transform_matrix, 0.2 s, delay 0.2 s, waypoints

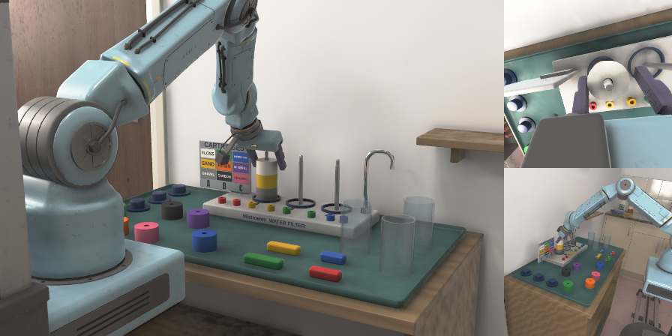R 742 95 125, 51 0 -86, 0 -100 1, 61. Base. Camera -558 -664 445, 84 50 -22, 51 -86 0
matrix: 0.863 -0.001 0.506 0.742 0.002 -1.000 -0.005 0.095 0.506 0.005 -0.863 0.125; gripper: 0.061
base: 0.000 0.000 0.000

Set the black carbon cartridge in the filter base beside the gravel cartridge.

matrix: 0.863 -0.001 0.505 0.739 0.001 -1.000 -0.005 0.099 0.505 0.005 -0.863 0.126
base: 0.000 0.001 0.000
